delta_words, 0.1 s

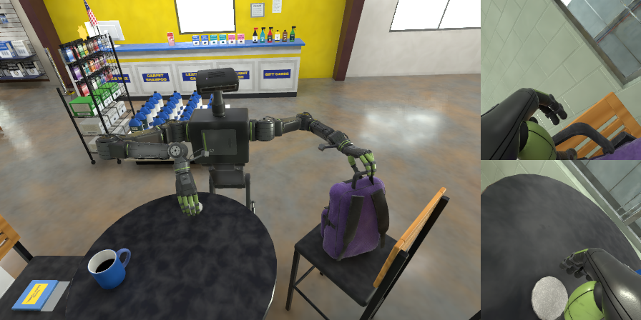R -217 712 703, 0 100 -1, 32 -1 -95, 89, tips 15 -5 125, 21 99 125, 4 99 126, -12 100 122, -27 97 106. L 485 642 770, 26 64 -72, -22 76 60, 43, tips 15 -17 124, 24 -76 125, 6 -76 125, -10 -40 66, -21 -39 60. Camera 744, -2 58 81, 100 4 0

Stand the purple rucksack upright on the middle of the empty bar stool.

R left 1t500500500i500500500r500501500l500500500 L right 6 down 3 near 16 tipaway 0 open 1t500500500i500500500m500500500r500500500l501500500
